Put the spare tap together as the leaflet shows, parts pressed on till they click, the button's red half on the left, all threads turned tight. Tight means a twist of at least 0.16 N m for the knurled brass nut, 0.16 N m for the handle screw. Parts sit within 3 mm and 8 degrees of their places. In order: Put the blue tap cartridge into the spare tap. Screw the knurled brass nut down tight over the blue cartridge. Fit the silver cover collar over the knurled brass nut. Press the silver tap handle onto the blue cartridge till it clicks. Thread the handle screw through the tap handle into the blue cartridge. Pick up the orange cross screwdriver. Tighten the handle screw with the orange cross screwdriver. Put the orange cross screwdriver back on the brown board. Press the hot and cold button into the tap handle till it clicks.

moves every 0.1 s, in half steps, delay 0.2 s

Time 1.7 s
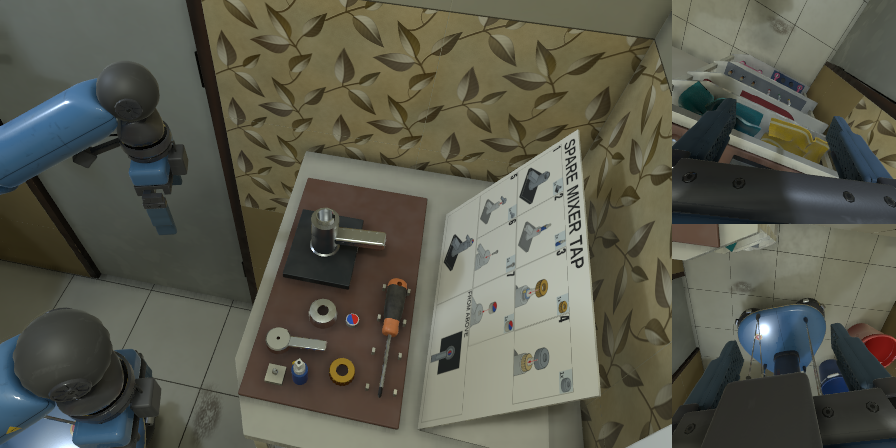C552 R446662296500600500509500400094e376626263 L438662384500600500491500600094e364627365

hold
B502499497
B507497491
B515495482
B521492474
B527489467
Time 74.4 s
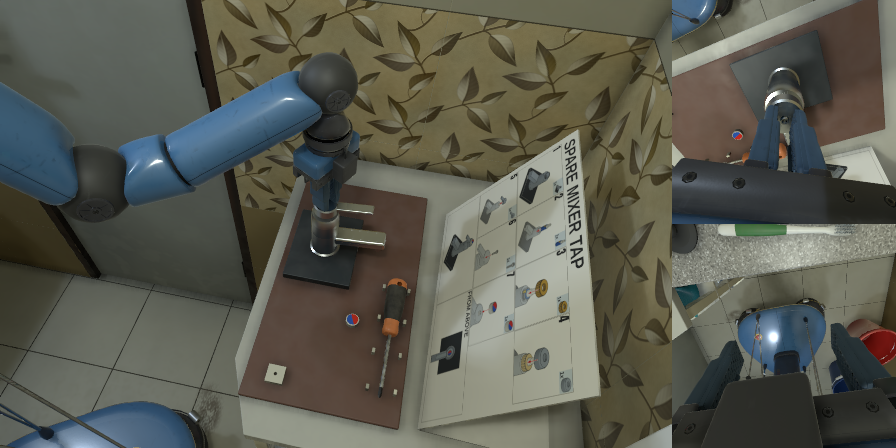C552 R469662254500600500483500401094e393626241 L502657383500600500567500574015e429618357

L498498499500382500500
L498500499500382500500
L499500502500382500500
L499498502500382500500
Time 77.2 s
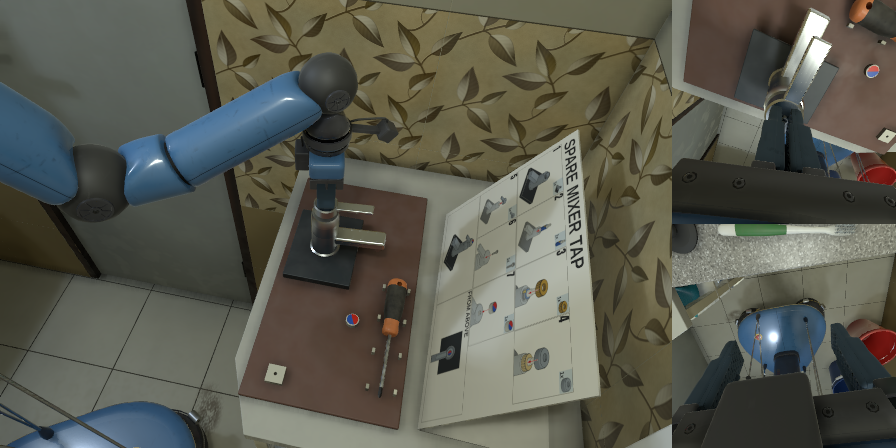C552 R469662254500600500483500401094e393626241 L502657383500600500500500400008e429618357

L498500499500618500500
L498500499500618500500
L499500497500618500500
L499500497500618500500
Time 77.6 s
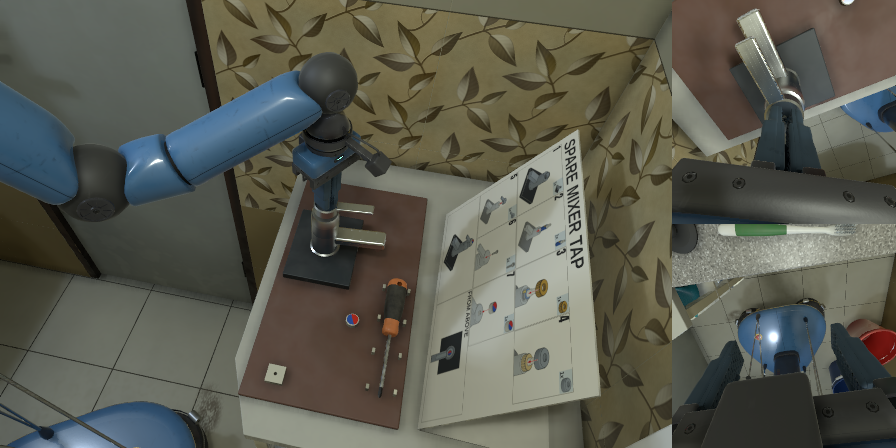C552 R469662254500600500483500401094e393626241 L502657384500600500427500432008e429618358

L499500497500618500500
L499500497500618500500
L498500499500618500500
L498500499501616503500
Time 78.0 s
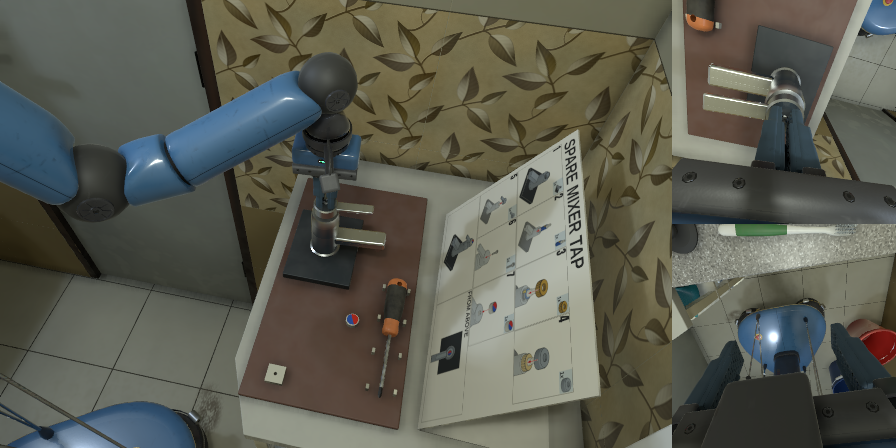C552 R469662255500600500483500401094e393626241 L502657384500600500403500525008e429618357

L498500499501618503500
L498500499500618500500
L498500499500618500500
L498500499499618502500
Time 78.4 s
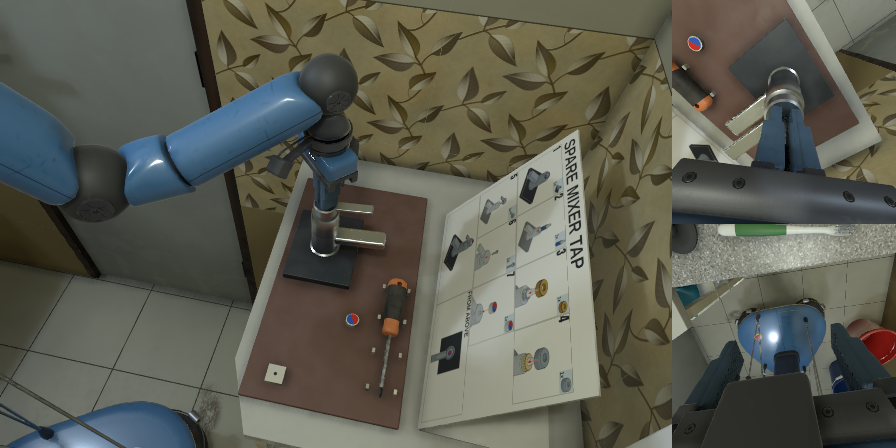C552 R469662254500600500483500401094e393626241 L502657384500600501449500586008e429618357

L498500499499616502500
L498500499500616500500
L498500499500618500500
L500500500500618500500
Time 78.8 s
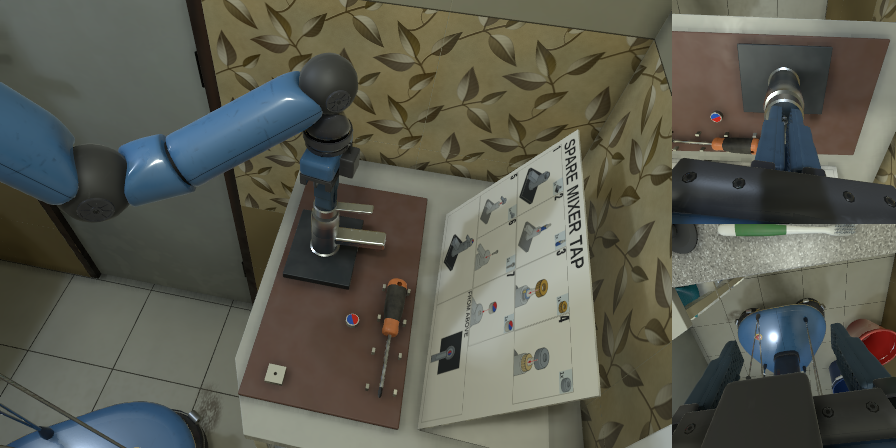C552 R469662254500600500483500401094e393626241 L502657383500600500545500589008e429618357

L500500500500618500500
L500500500500618500500
L500500500502616501500
L500500500502616501500
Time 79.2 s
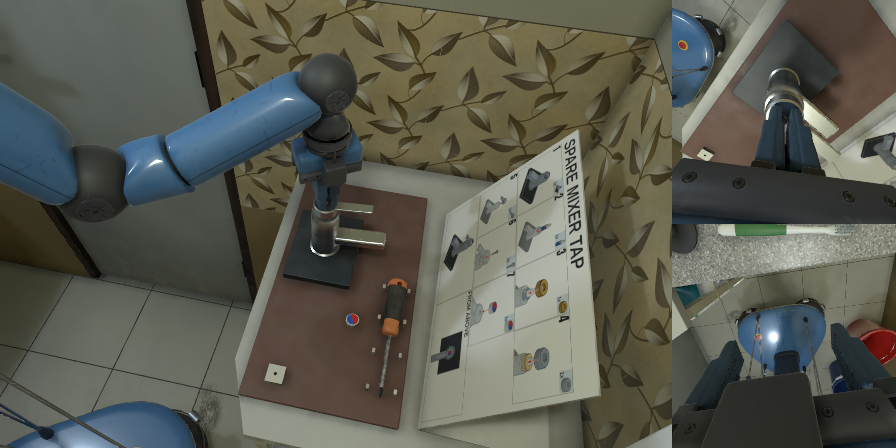C552 R469662254500600500483500401094e393626241 L502658383500600500598500520008e429618357

L500500500500614500500
L500500500500602500500
L500500500500580500500
L500500500500546500500
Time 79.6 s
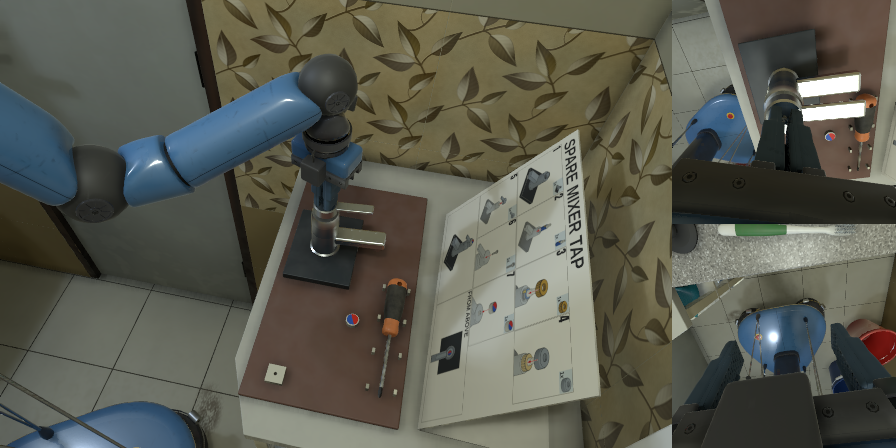C552 R469662254500600500483500401094e393626241 L502658383500600500578500437008e429618357

hold
hold
hold
L500500500500500500507
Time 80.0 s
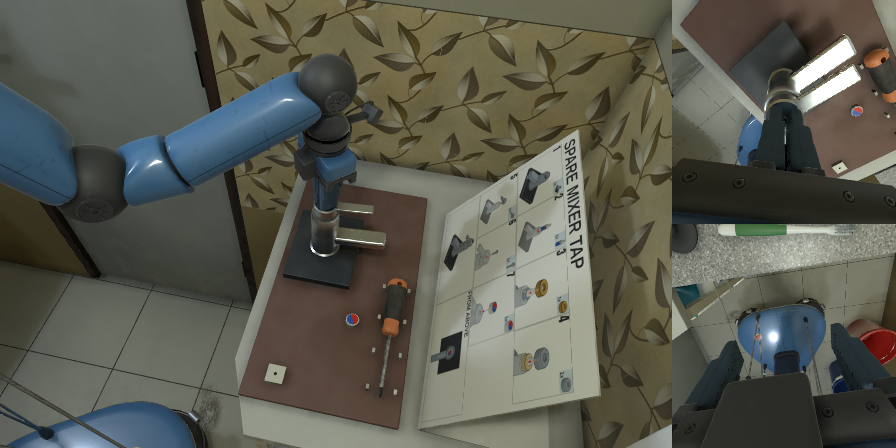C552 R469662254500600500483500401094e393626241 L502658383500600500549500413008e429618357

hold
hold
hold
hold
hold
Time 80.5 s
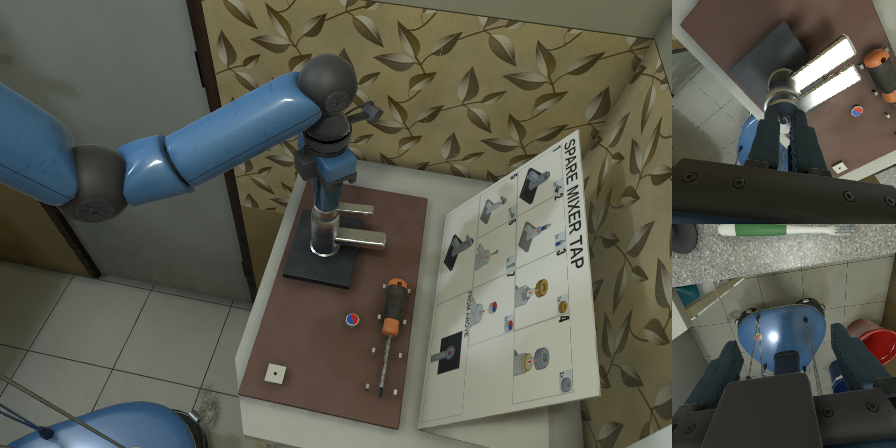C552 R469662254500600500483500401094e393626241 L502658383500600500549500413015e429618357

L500498500500482500500
L500496500500452500500
L500496500500422500500
L500498500500398500500
L498500499500386500500
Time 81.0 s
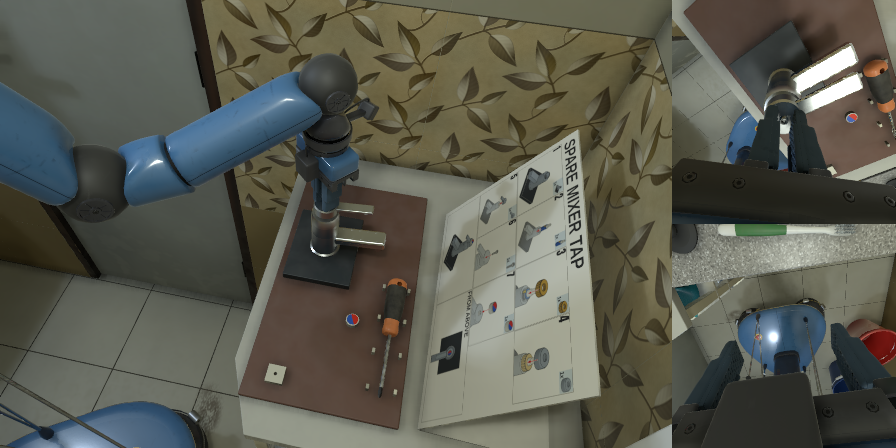C552 R469662254500600500483500401094e393626241 L502657383500600500558500418015e429618357

L498500499500384500500
L500500500500382500500
L500498500500382500500
L500498500500382500500
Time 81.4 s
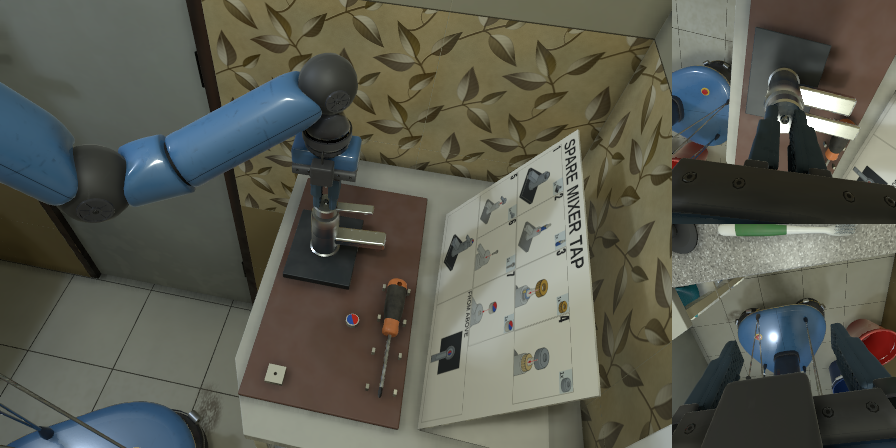C552 R469662254500600500483500401094e393626241 L502657383500600500600500493015e429618357

L500500500500384500500
L500500500500382500500
L500500500500382500500
L500500500500382500500
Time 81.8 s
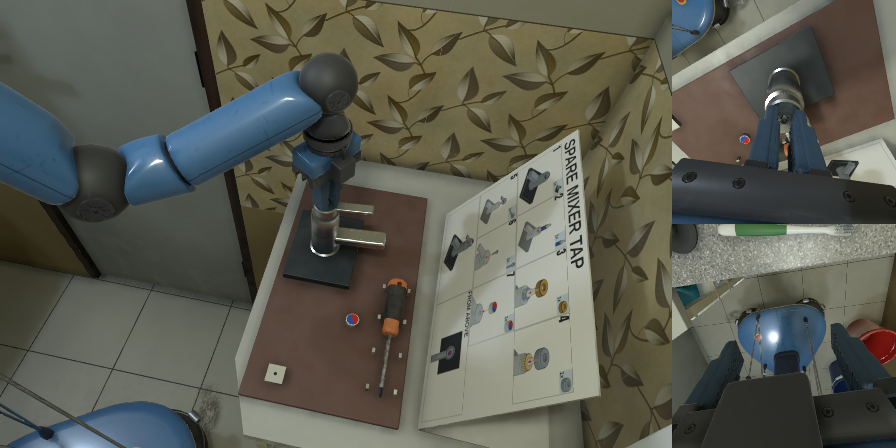C552 R469662254500600500483500401094e393626241 L502657383500600500568500573015e429618357

L498498499500382500500
L498498499500384500500
L500500500500382500500
L500500500500382500500
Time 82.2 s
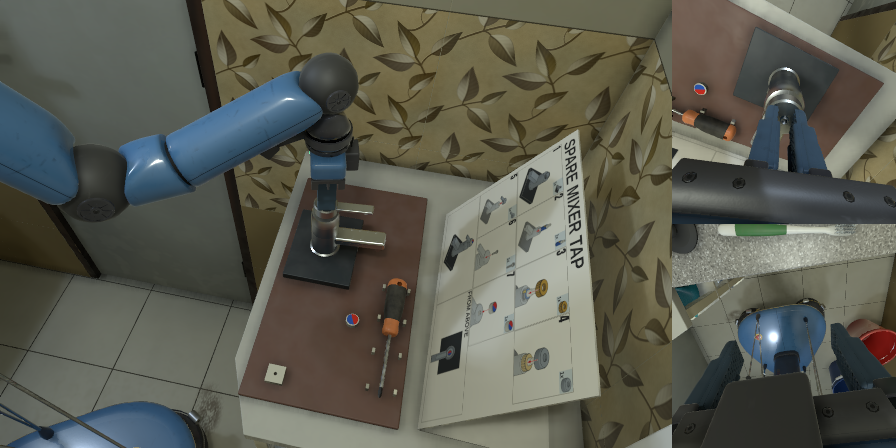C552 R469662254500600500483500401094e393626241 L502657383500600500485500599015e429618357

L500500500500382500500
L500500500500384500500
L500498500500382500500
L500498500500382500500
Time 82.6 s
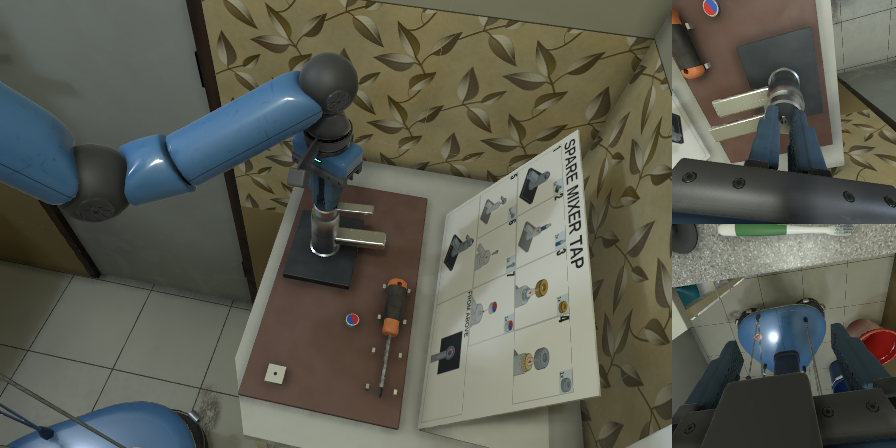C552 R469662254500600500483500401094e393626241 L502657383500600500420500559015e429618357

L500500500501382498500
L500500500503384499500
L498500499500382500500
L498498499500382500500
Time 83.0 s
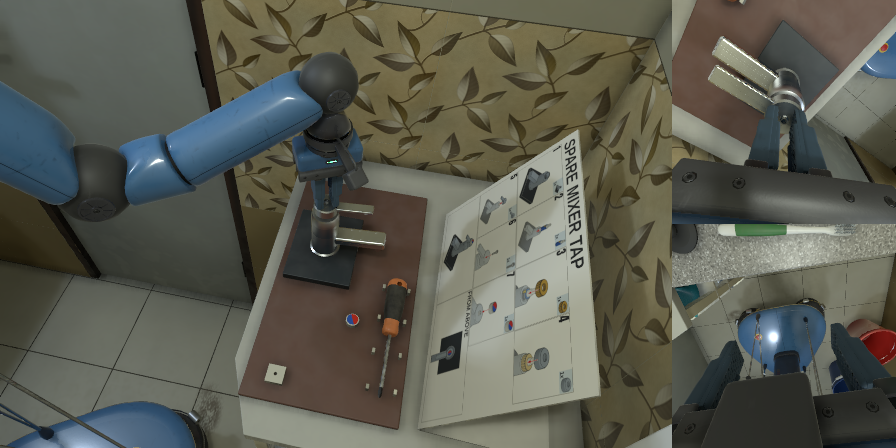C552 R469662254500600500483500401094e393626241 L502657383500600500407500464015e429618357

L499500502500382500500
L500500500500392500500
L500502500500410500500
L500502500500438500497
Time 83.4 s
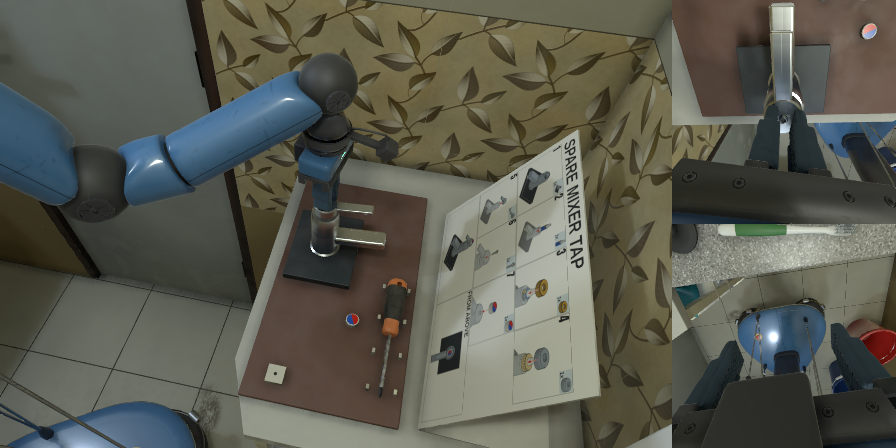C552 R469662254500600500483500401094e393626241 L502657383500600500470500405015e429618357

L500500500500472500500
hold
L498498499500500500497
L498500499500500500497
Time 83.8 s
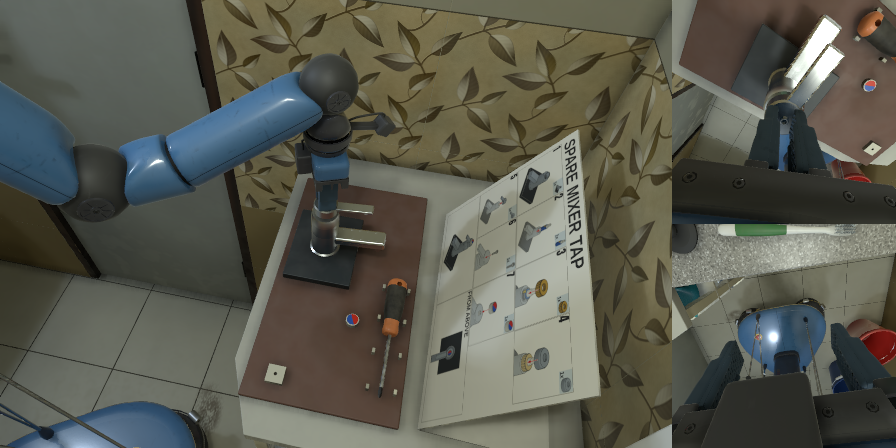C552 R469662254500600500483500401094e393626241 L502658383500600500517500401014e429618357

L500500500
L500500500500500500497
hold
L500500500500518500500
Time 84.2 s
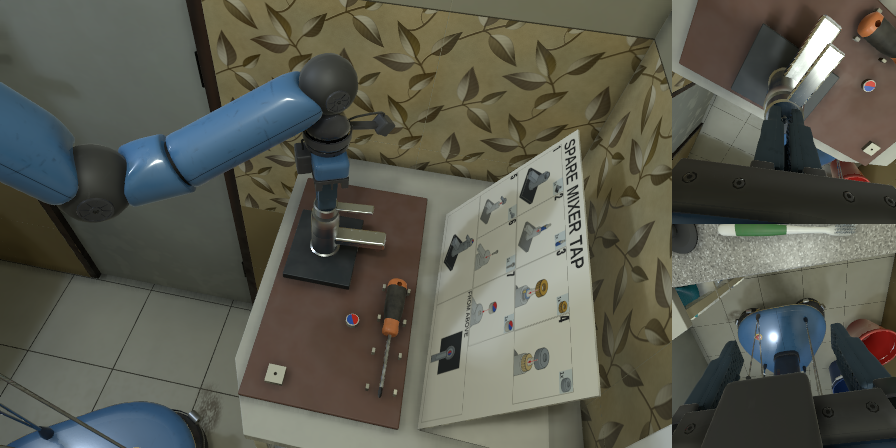C552 R469662254500600500483500401094e393626241 L502657383500600500517500402009e429618357

L500500500500548500500
L500500500500578500500
L500500500500602500500
L500500500500614500500
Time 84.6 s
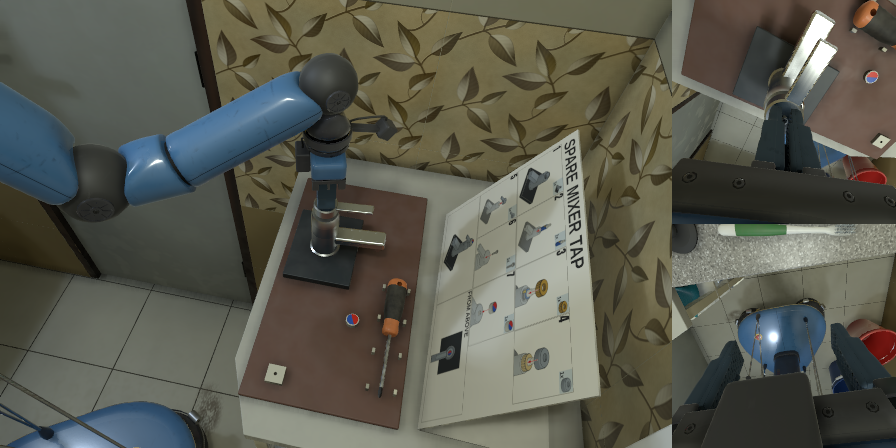C552 R469662254500600500483500401094e393626241 L502658383500600500501500400008e429618357

L500500500500616500500
L500500500500618500500
L500500500500618500500
L498500499500618500500
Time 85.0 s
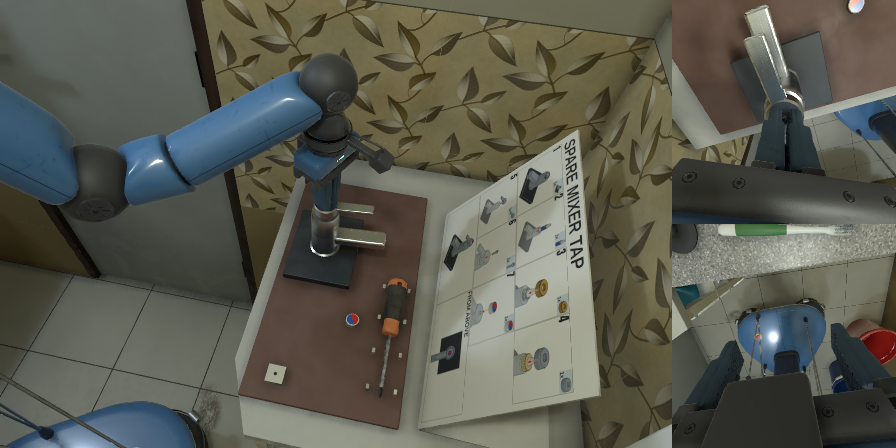C552 R469662254500600500483500401094e393626241 L502658384500600500427500432008e429618357

L498500499500616500500
L498500499500616500500
L498500499500618500500
L498500499499618502500
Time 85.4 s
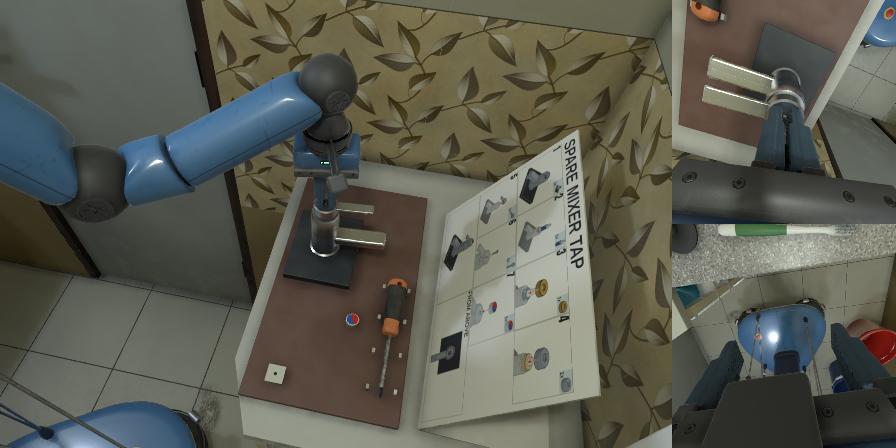C552 R469662254500600500483500401094e393626241 L502658384500600500401500514008e429618357

L498500499499618502500
L498500499500618500500
L498500499500618500500
L498500499502618501500
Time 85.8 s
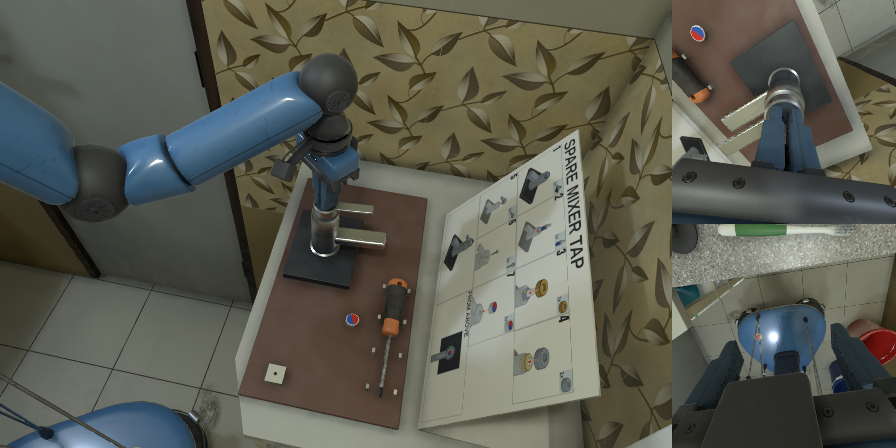C552 R469662254500600500483500401094e393626241 L502658383500600500449500586008e429618358

L498500499502618501500
L500502500499616502500
L500502500499616502500
L500502500500618500500
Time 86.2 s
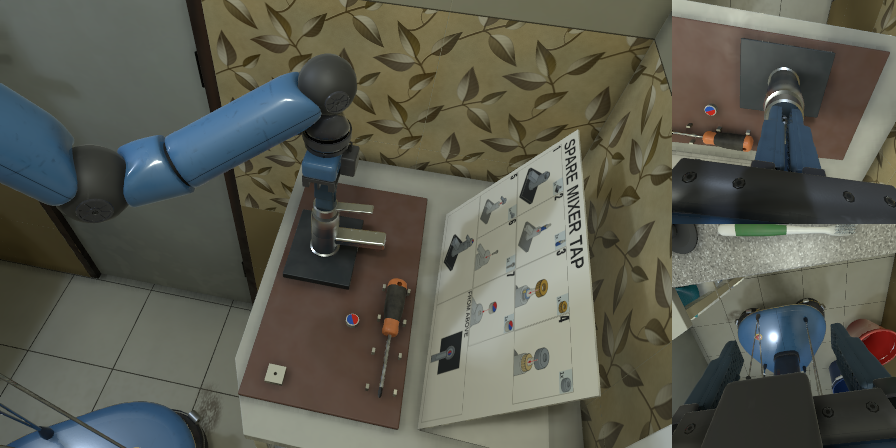C552 R469662254500600500483500401094e393626241 L502658383500600500525500597008e429618357

L500502500500618500500
L500502500500618500500
L500502500500618500500
L500502500500618500500
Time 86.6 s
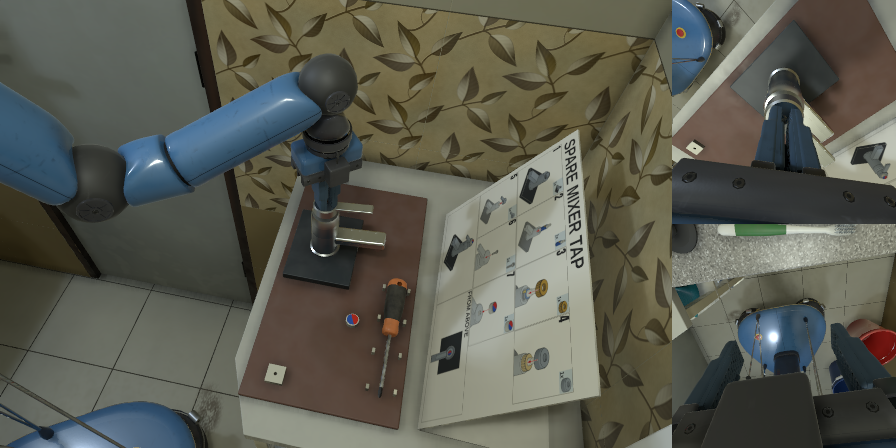C552 R469662254500600500483500401094e393626241 L502658383500600500595500531008e429618357

L500502500500616500500
L500502500500608500500
L500502500500592500500
L500502500500564500500
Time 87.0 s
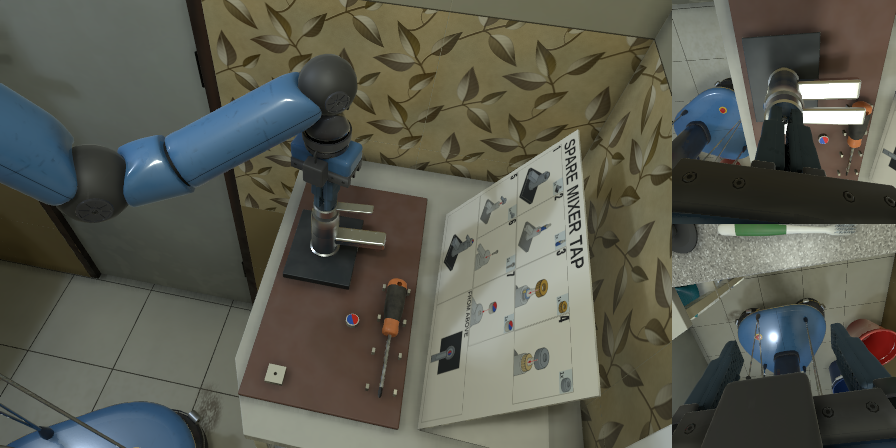C552 R469662254500600500483500401094e393626241 L502658383500600500584500446008e429618357

L500502500500528500500
hold
hold
L500502500500500500507
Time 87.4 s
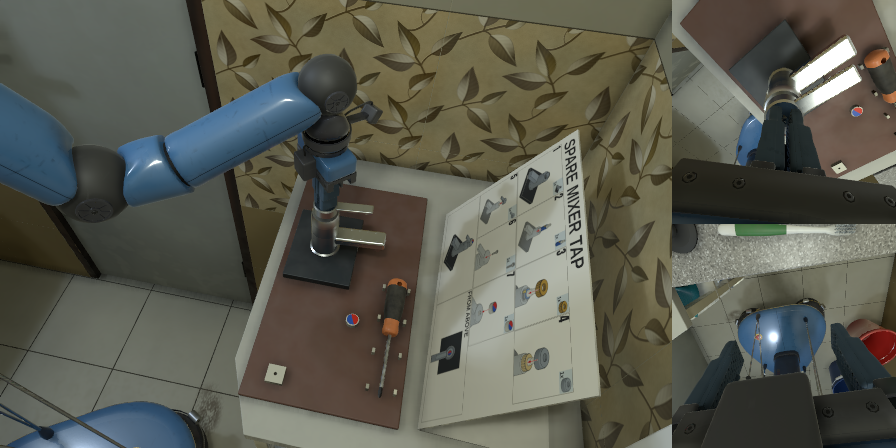C552 R469662254500600500483500401094e393626241 L502658383500600500549500413008e429618357

hold
hold
hold
L500500500500492500500
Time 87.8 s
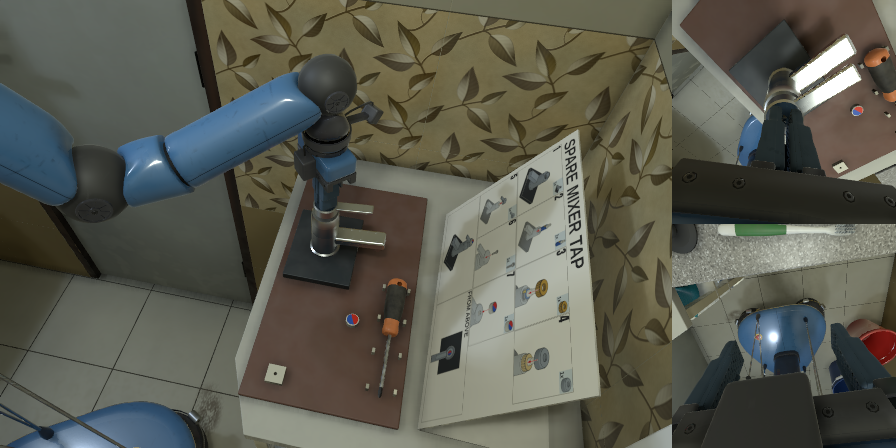C552 R469662254500600500483500401094e393626241 L502658383500600500548500412012e429618357

L500498500500466500500
L502498501500436500500
L502498501500408500500
L500498500500390500500
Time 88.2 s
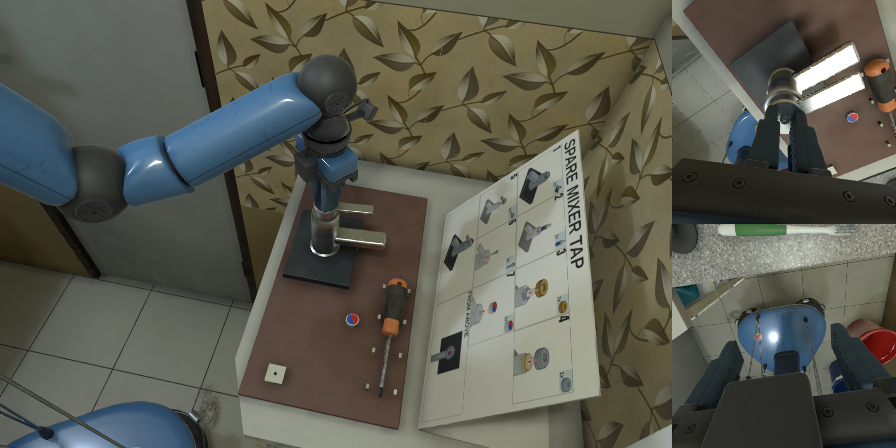C552 R469662254500600500483500401094e393626241 L502658383500600500558500418015e429618357

L500498500500384500500
L500498500500384500500
L500500500500384500500
L500500500500382500500
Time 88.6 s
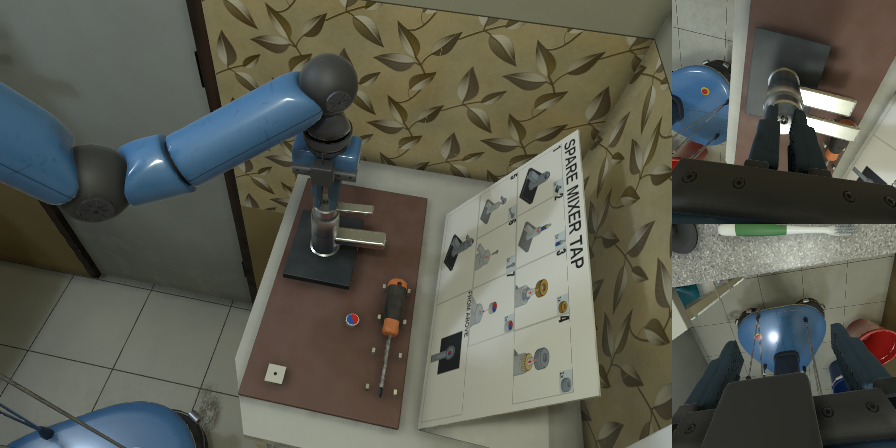C552 R469662254500600500483500401094e393626241 L502658383500600500600500493015e429618357

L498500499500382500500
L498498499500382500500
L500498500500382500500
L500500500500382500500
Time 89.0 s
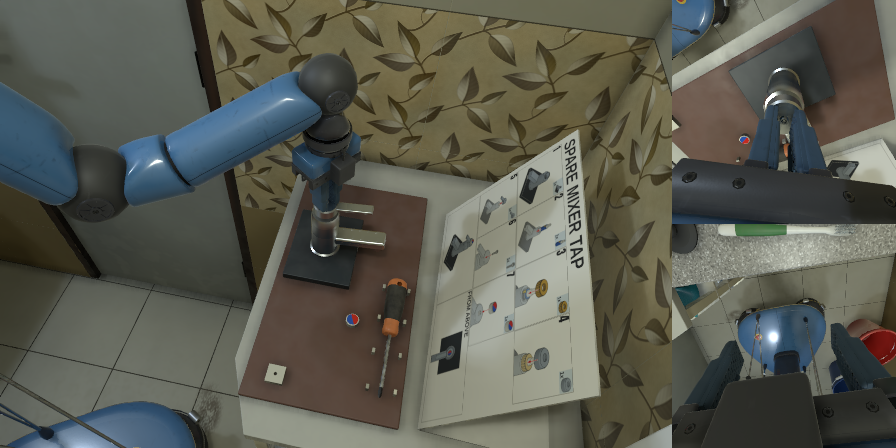C552 R469662254500600500483500401094e393626241 L502658383500600500568500574015e429618357

L500500500500384500500
L500500500500384500500
L500500500500382500500
L500500500500382500500
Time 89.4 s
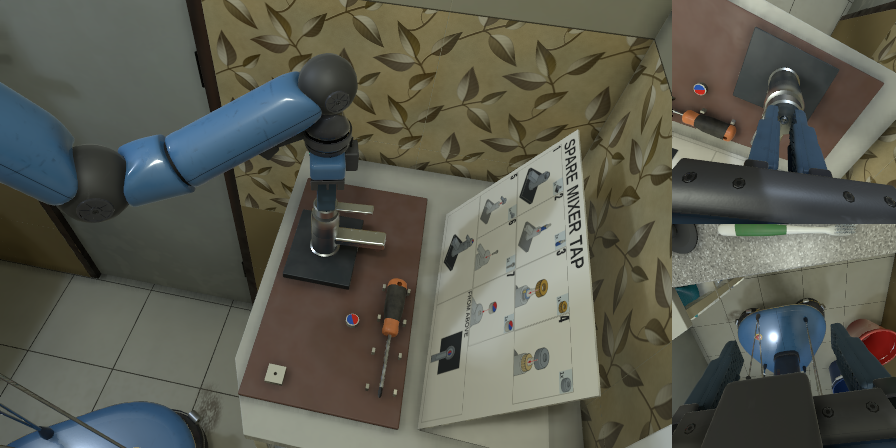C552 R469662254500600500483500401094e393626241 L502658383500600500496500600015e429618357

L500498500500382500500
L498498499500382500500
L498500499500384500500
L500500500500384500500
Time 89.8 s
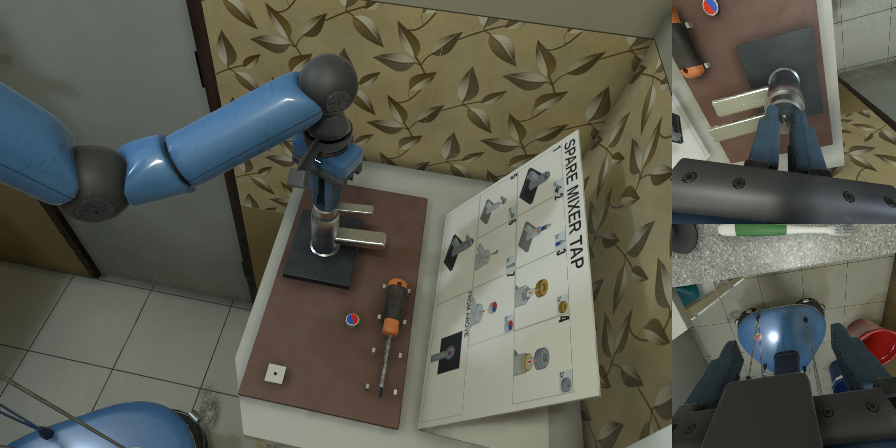C552 R469662254500600500483500401094e393626241 L502657383500600500413500550015e429618357

L500498500500382500500
L500498500500382500500
L500500500500382500500
L500500500501382498500
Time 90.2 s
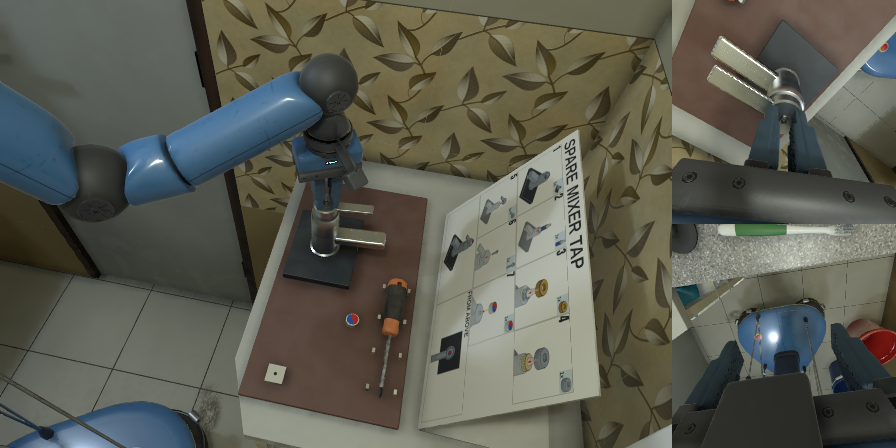C552 R469662254500600500483500401094e393626241 L502657383500600500407500464015e429618357

L500500500501382498500
L498500499500386500500
L498500499500400500500
L500502500500420500497
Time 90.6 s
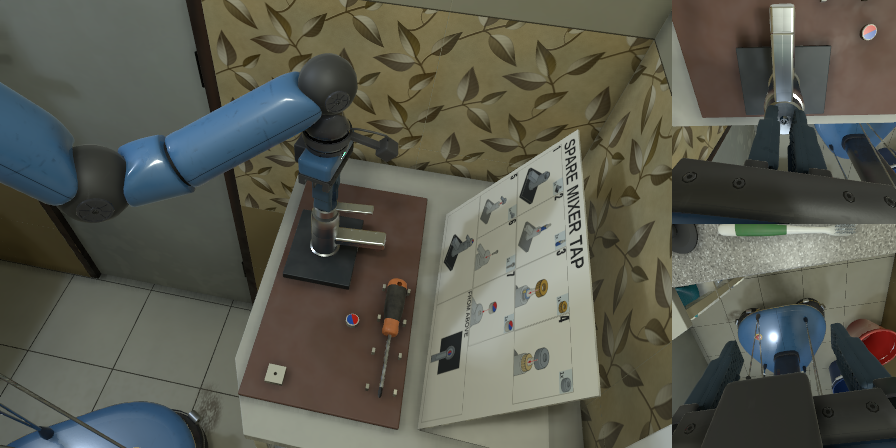C552 R469662254500600500483500401094e393626241 L502658383500600500470500405015e429618357

L500502500500456500500
L500500500500486500500
hold
L500500500500500500497
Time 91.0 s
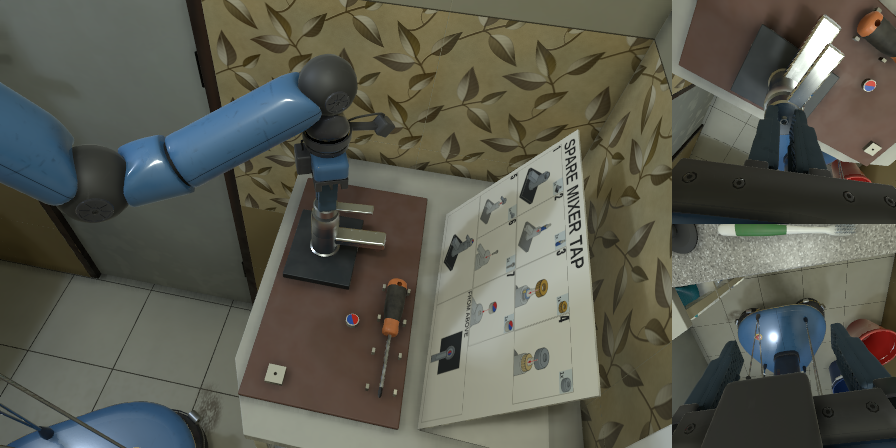C552 R469662254500600500483500401094e393626241 L502658383500600500517500401012e429618357

hold
L500500500500500500497
hold
L500500500500506500500
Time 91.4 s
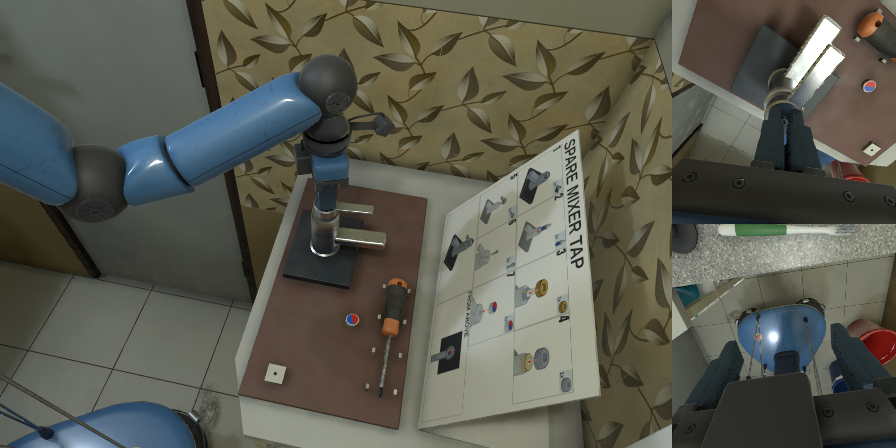C552 R469662254500600500483500401094e393626241 L502658383500600500517500402009e429618357

L500500500500532500500
L500500500500564500500
L500500500500590500500
L500500500500608500500
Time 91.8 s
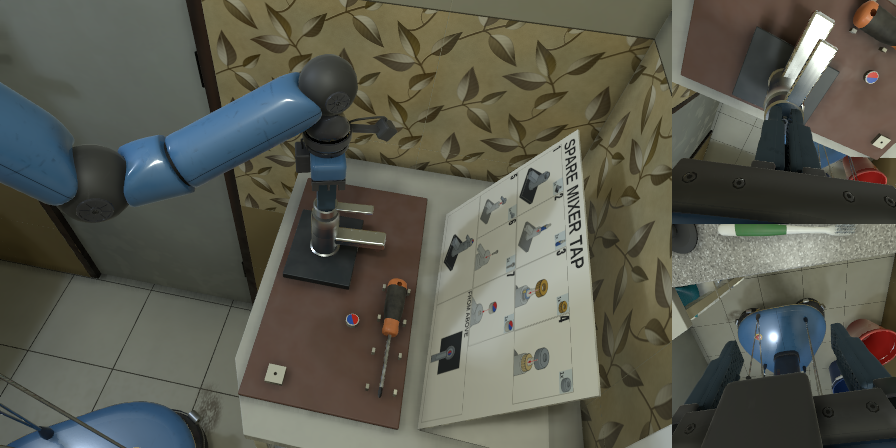C552 R469662254500600500483500401094e393626241 L502658383500600500507500400008e429618357

L500500500500616500500
L500500500500618500500
L500500500500618500500
L500500500500618500500
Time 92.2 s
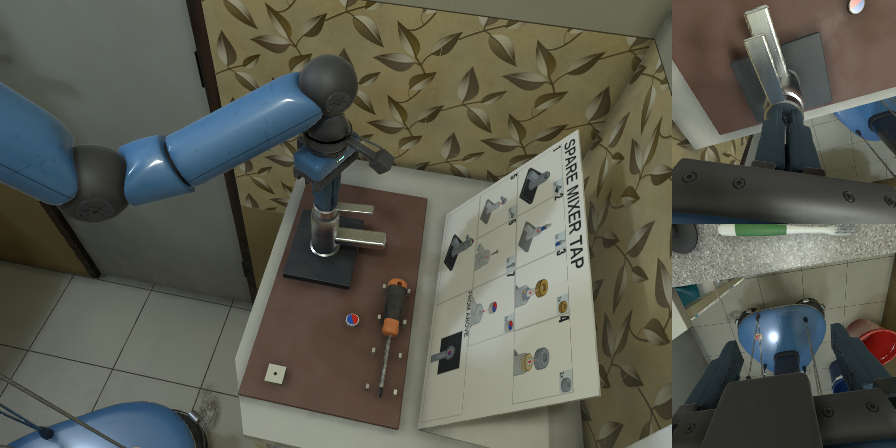C552 R469662254500600500483500401094e393626241 L502658383500600500427500431008e429618357

L500500500500618500500
L500500500500618500500
L500500500500618500500
L500500500500618500500
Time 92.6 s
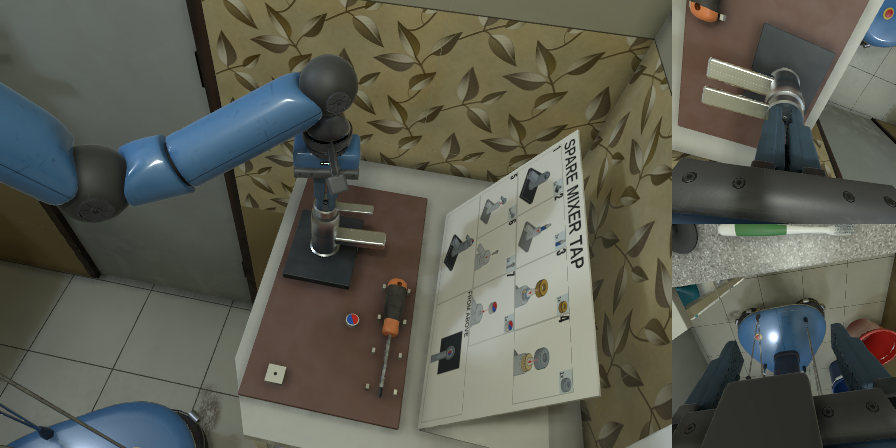C552 R469662254500600500483500401094e393626241 L502658383500600500400500503008e429618357

L500500500500618500500
L500502500500618500500
L500502500500618500500
L500502500500618500500
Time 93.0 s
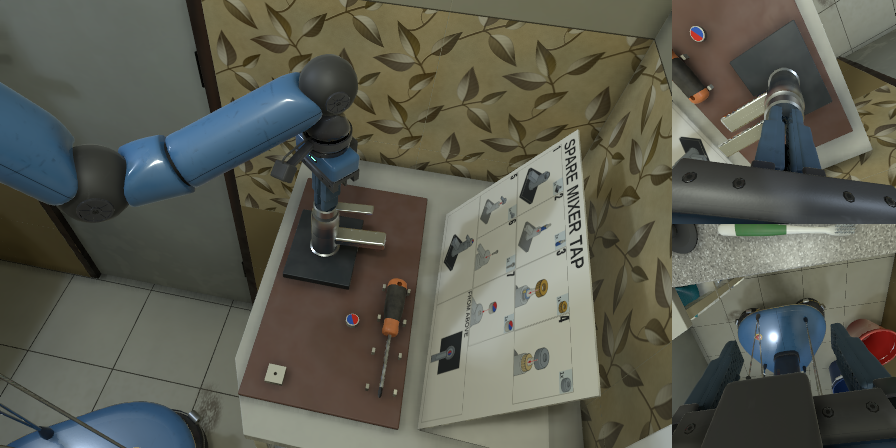C552 R469662254500600500483500401094e393626241 L502658383500600500440500580008e429618357

L500502500500618500500
L500502500500616500500
L500502500500618500500
L500502500500618500500
